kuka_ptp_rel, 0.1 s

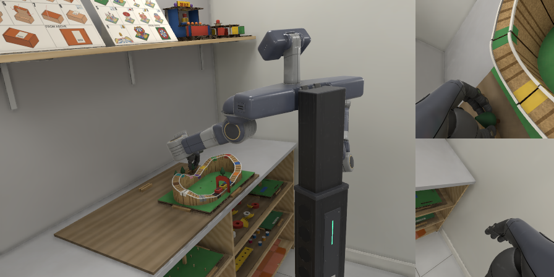R joints 88 29 -26 116 29 -104 -10, 299 -522 172, 0 0 -100, 83 -56 0, 96, tips 15 -12 123, 21 106 124, 4 106 125, -13 107 122, -28 104 102. L joints 27 70 -84 47 89 -45 -52, 681 149 52, 21 13 -97, -50 87 1, 20, tips 16 -30 124, 23 -65 125, 6 -64 125, -10 -40 60, -21 -39 54. Torso joints 639. Base. Camera -918 854 725, 85 -44 -28, -47 -88 -8

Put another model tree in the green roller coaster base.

L: PTP_REL {A1 0.28, A2 0.74, A3 0.22, A4 0.85, A5 -0.26, A6 -0.75, A7 0.91}
L: GRIP(5.0)
